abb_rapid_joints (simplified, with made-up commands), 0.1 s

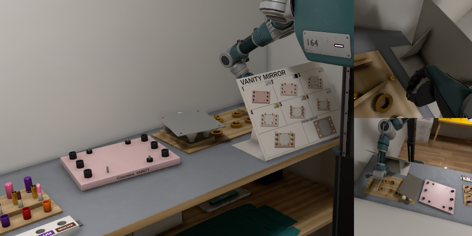R joints 112 143 -128 49 79 -95 161, -249 -580 97, 0 -1 -100, -39 92 0, 15, tips 15 30 125, 24 60 126, 7 60 125, -10 41 58, -21 39 53. Torso joints 858. Base. Camera 1013 718 677, -53 -79 -32, -82 57 -7
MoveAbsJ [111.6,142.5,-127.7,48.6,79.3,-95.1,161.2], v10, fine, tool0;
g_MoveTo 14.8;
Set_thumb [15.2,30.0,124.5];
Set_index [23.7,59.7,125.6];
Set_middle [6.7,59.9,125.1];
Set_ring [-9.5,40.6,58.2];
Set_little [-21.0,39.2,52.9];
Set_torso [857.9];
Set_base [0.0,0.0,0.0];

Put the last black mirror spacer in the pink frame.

MoveAbsJ [108.7,143.0,-122.8,49.1,82.9,-99.8,166.5], v200, fine, tool0;
g_MoveTo 0.3;
Set_thumb [16.1,39.7,122.1];
Set_index [22.8,54.8,124.2];
Set_middle [6.1,55.4,123.3];
Set_ring [-10.1,41.2,57.1];
Set_little [-21.0,40.2,52.0];
Set_base [0.1,0.0,0.0];
